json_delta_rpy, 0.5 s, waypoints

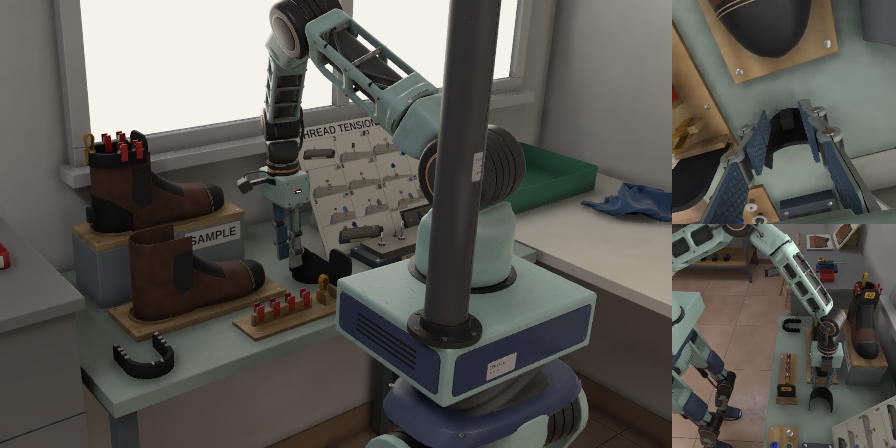R 598 -84 68, 0 -8 -100, 100 0 0, 36. Base. Camera -682 748 757, 74 -55 -38, -58 -81 3

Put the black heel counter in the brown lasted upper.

{"arm": {"position": {"x": 0.1, "y": -1.5, "z": -19.1}, "rotation": {"roll": 0.5, "pitch": 0.1, "yaw": -0.4}}, "base": {"forward": -0.2, "left": -0.2, "turn_left": 0.0}}
